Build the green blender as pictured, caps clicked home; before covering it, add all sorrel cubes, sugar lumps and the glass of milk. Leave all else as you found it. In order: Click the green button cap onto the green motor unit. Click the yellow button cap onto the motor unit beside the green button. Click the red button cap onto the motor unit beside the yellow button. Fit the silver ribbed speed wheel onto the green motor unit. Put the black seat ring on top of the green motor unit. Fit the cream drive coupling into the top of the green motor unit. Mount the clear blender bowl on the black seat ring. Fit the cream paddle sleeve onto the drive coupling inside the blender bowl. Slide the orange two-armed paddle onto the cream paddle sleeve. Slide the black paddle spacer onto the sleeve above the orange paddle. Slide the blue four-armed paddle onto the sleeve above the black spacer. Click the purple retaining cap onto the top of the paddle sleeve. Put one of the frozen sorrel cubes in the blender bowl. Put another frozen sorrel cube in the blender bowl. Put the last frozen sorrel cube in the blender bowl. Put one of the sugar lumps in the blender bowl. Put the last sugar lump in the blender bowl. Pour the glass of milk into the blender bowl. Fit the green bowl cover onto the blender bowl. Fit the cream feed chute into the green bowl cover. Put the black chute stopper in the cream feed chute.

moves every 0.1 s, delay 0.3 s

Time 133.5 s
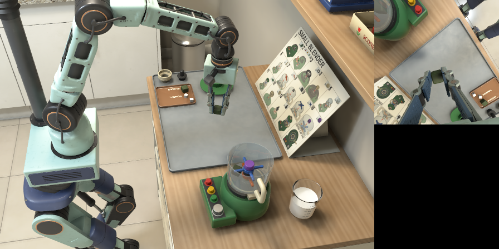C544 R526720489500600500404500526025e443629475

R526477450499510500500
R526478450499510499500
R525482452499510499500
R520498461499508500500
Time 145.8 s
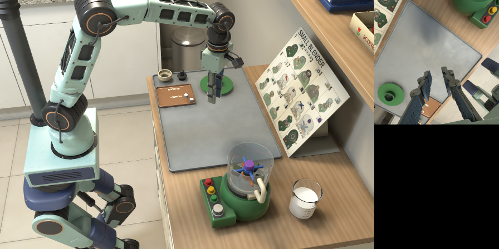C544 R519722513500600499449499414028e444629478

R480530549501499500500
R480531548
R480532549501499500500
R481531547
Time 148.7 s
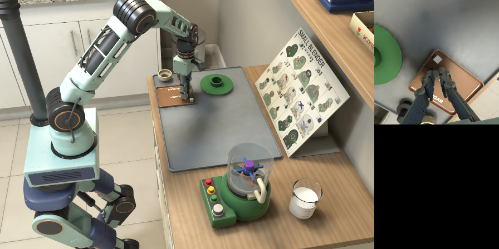C544 R498765565500600499453499412014e463645503

hold
R501490497
R503479491500501500500
R508470476500508500500
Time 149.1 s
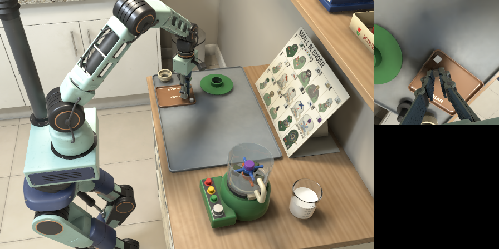C544 R498765565500600499453499412014e462645503

R513467462500515500500
R516467452500519500500e479479470
R517468447500520500500e478481471
R517469445500520500500e477484475
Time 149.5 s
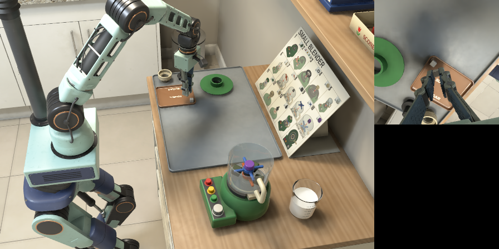C544 R501753555500600500443500418014e456638496

R517470446500519500500
R518472446499519501500
R519471444499520501500
R518472444499520500500
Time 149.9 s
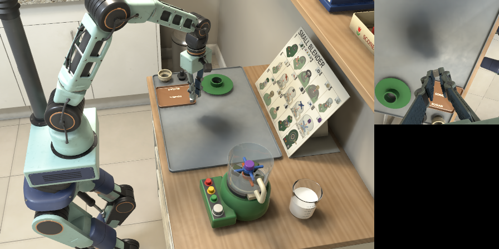C544 R508740532501600501421501438014e446630484

R518474444499520500500
R519475443500521500500
R519477444500520500500
R518479444499520500500
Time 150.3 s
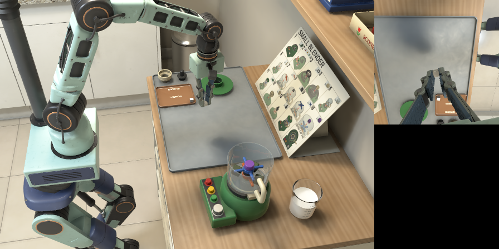C544 R516727507500600500406500465014e439627478

R519481443499521500500
R519482441499521500500
R519483440499521500500e513507483
R519484441499521500500
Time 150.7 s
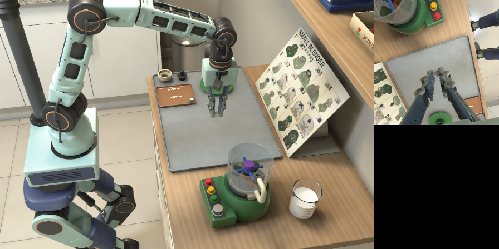C544 R524718482500600501400500496014e439628474

R520485440500522500500
R520486441500522500500
R519490443499521500500
R515503454499517500500
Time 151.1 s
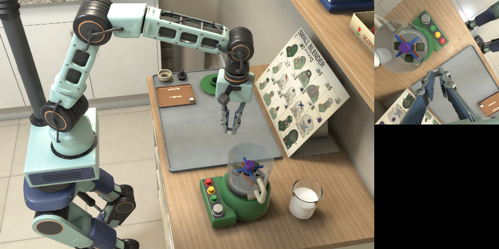C544 R532710456500600501404500529014e446632466

R511517466499512500500
R506528482499506499500
R503533493
R500531498
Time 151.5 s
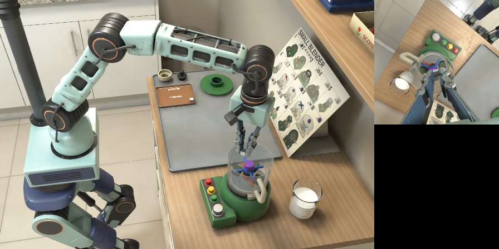C544 R539711435499600501415499552014e455638459

R500527500
R500515501
hold
hold
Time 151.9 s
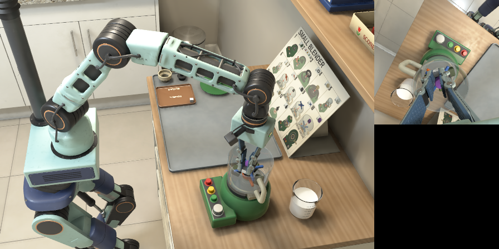C544 R540724433500600500416500554014e457640458

hold
hold
R500500500500500500507
hold
hold
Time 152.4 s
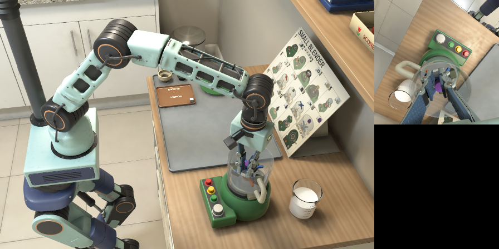C544 R540725433501600500416500554014e457640458

hold
R500494501e498500497
R500483501e497498498
R497472508500499500500
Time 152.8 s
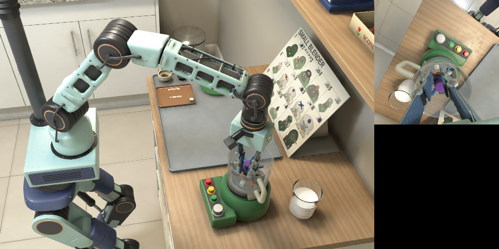C544 R540725433501600500416500554021e457640458

R494464523500497500500
R489470539500494500500
R485485552500492501500
R484497559500492501500
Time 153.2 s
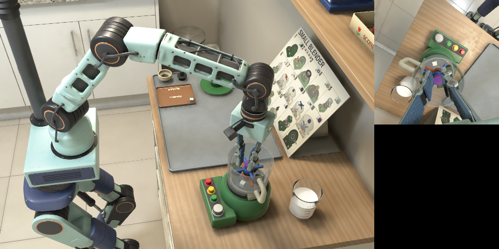C544 R538714438501600500415501552021e454637460

R484501561500491500500
R482503561500491500500
R482505559500492501500
R483509561501491501500
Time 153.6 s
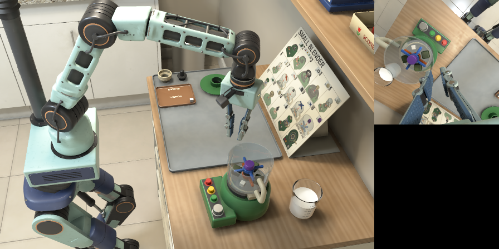C544 R532711463501600500409501541021e445630470

R484513559501491501500
R483517559501491500500e496498509
R483520559500492500500
R484523556500492500500
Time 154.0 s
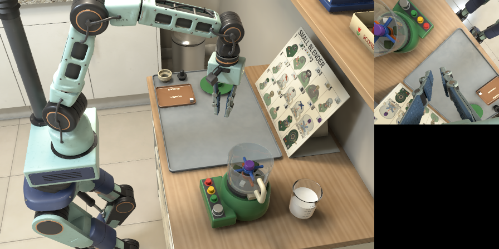C544 R524714489500600500404500528021e439627477

R484527557501492500500
R485529554501492500500
R485531552501492500500
R485533552501492500500
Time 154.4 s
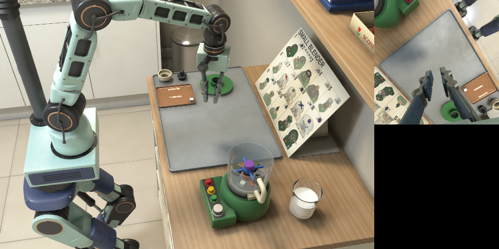C544 R517725514500600499401500516021e440628482

R485534552501493500500
R485534551500493500500
R486534550500492500500e522516521
R487530544501493500500
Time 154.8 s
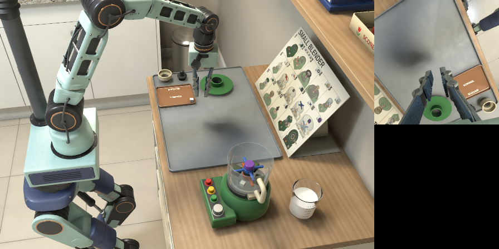C544 R510739537500600500400500504021e448632490

R491523532501496500500
R494516520501498500500
R498510508
R500505501
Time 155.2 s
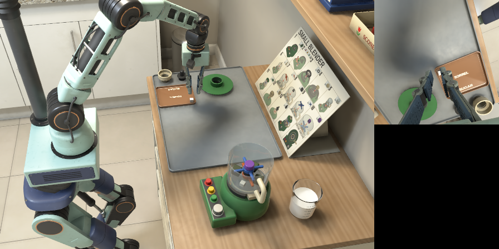C544 R505752556500600499400500495021e456639499

hold
hold
hold
R500505499500506499500
